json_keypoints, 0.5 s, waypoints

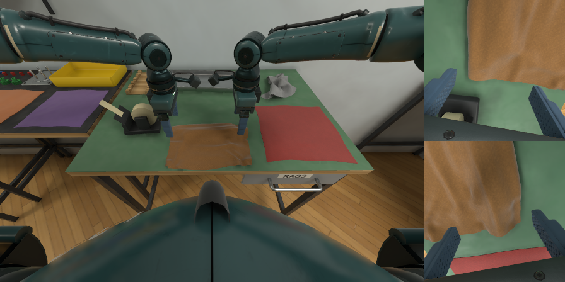R 480 -89 888, 0 -1 -100, 100 0 0, 89. L 470 129 888, 1 1 -100, -100 1 -1, 91. Base. Head 0 50. Camera 106 0 1226, 64 0 -77, 0 -100 0
{"right": {"points": [479.8, -87.5, 1008.0, 424.9, -89.2, 888.1, 534.4, -89.1, 887.9]}, "left": {"points": [468.8, 127.6, 1008.1, 414.5, 128.9, 887.6, 525.3, 128.1, 888.6]}, "base": [0.0, 0.0, 0.000], "head": [0.001, 0.872]}

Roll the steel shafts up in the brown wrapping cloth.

{"left": {"points": [463.0, 128.3, 983.3, 402.4, 128.7, 862.2, 528.0, 127.7, 864.5]}, "head": [0.003, 0.872]}
